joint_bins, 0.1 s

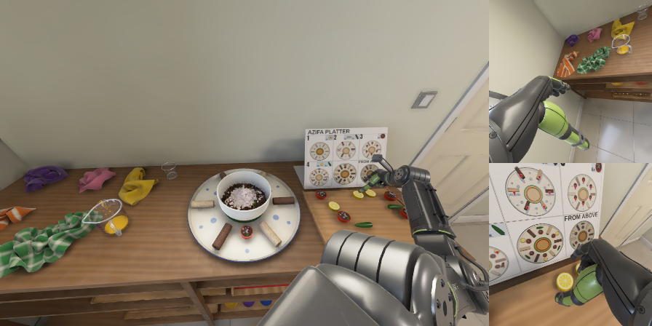R joints -38 44 75 75 53 -59 29, 143 -808 93, 39 4 -92, 13 -99 2, 50, tips 15 2 124, 15 92 126, 7 44 74, -10 40 66, -21 39 59. L joints 49 112 -5 109 113 -90 15, 289 438 469, 0 0 -100, -100 0 0, 96, tips 15 12 123, 21 -106 124, 4 -106 125, -13 -107 122, -28 -104 102. Torso joints 462. Base. Head -40 37. Camera 85 -57 615, 61 -51 -60, -64 -77 0

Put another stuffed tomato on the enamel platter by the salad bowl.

129 129 133 118 123 132 133 134 128 128 128 128 128 128 128 128 128 128 128 128 128 128 128 128 128 128 128 128 128 128 255 128 128 128 128 128 128 128 128 128 128 128 128 128 128 128 128 128 128 128 128 128
